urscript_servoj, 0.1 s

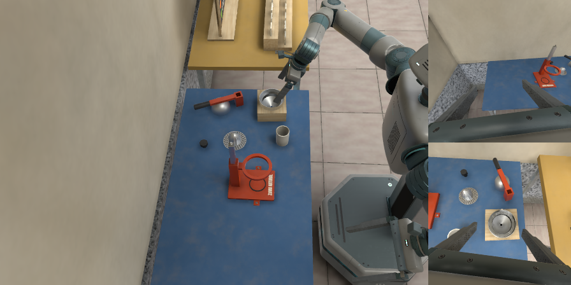R joints 74 63 -63 138 -110 99 79, 513 -317 171, 40 -5 -92, -16 -99 -1, 128. L joints 113 115 -55 142 -76 83 33, 333 494 409, 81 -3 -59, 1 -100 6, 128. Torso joints 611. Base. Camera 579 901 1581, 12 -55 -83, -99 -6 -10
servoj([1.2852, 1.1005, -1.1057, 2.4094, -1.9177, 1.7243, 1.3734]) # right
rq_move(0) # right
servoj([1.9666, 2.0109, -0.9659, 2.4715, -1.3291, 1.4470, 0.5699]) # left
rq_move(0) # left
set_torso([0.611])
set_base([0.000, 0.000, 0.0000])

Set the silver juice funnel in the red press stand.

servoj([1.2574, 1.1121, -1.1306, 2.3995, -1.9531, 1.7148, 1.3923]) # right
servoj([1.9663, 2.0096, -0.9640, 2.4706, -1.3287, 1.4484, 0.5706]) # left
